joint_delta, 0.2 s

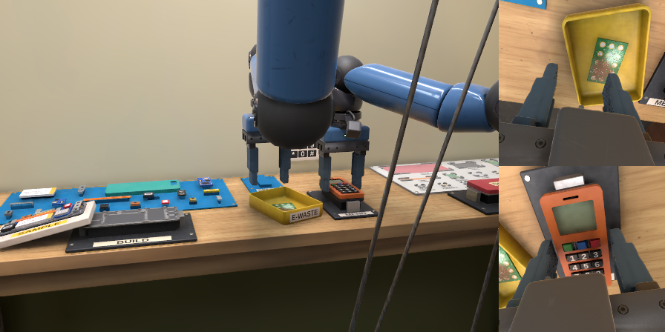R joints -11 -3 105 0 -102 31, 412 -153 44, 0 0 -100, -35 -94 0, 59. L joints -30 11 93 0 -105 9, 448 5 76, 0 0 -100, -35 -94 0, 51. Torso joints 801. Base. Camera -291 524 340, 81 -52 -26, -54 -84 -1

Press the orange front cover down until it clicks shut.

R499500514500486501508
